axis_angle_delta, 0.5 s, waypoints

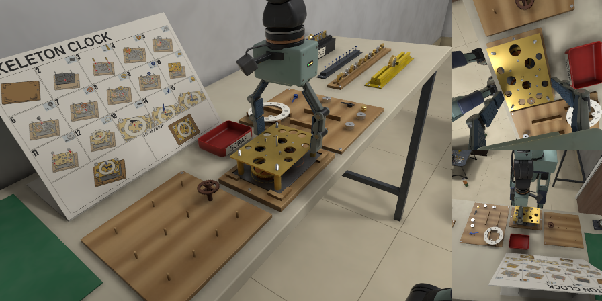R 444 -34 54, 0 0 -100, 100 -1 0, 117. Base. Camera 130 451 396, 60 -60 -53, -75 -65 -11

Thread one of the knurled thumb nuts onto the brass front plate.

position: -1.8 -6.1 3.5; rotation: -0.87 -0.42 -0.27 0.3; gripper: 6.0
base: 0.0 0.0 0.0
